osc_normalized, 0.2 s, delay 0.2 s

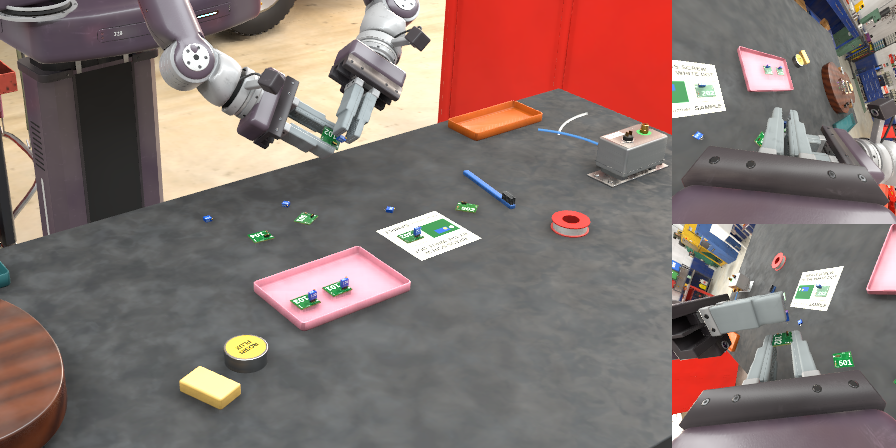R 550 3 973, 46 71 -53, 45 -70 -55, 24. L 590 8 1002, 43 -74 -52, -46 -67 58, 9. Camera 1608 -882 1585, -67 57 -48, 64 77 2

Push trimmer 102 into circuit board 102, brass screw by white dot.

[0.002, -0.006, 0.000, 0.000, 0.000, 0.000, 1.00, 0.000, -0.001, 0.000, 0.000, 0.000, 0.000, 1.00]
